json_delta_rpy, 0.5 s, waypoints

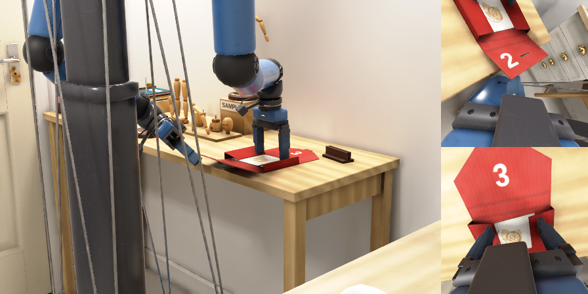R 407 -123 26, 4 -3 -100, -33 -95 1, 94. L 235 14 25, 10 -79 -60, -80 -42 43, 0. Base. Camera -1030 -946 470, 80 55 -25, 57 -82 -2

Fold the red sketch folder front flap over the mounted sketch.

{"right": {"position": {"x": -2.9, "y": -0.1, "z": -5.0}, "rotation": {"roll": 1.0, "pitch": 0.2, "yaw": -0.3}}, "left": {"position": {"x": 44.0, "y": -16.8, "z": 51.4}, "rotation": {"roll": -0.1, "pitch": 0.0, "yaw": 0.0}}, "base": {"forward": -0.7, "left": 0.2, "turn_left": 0.0}}
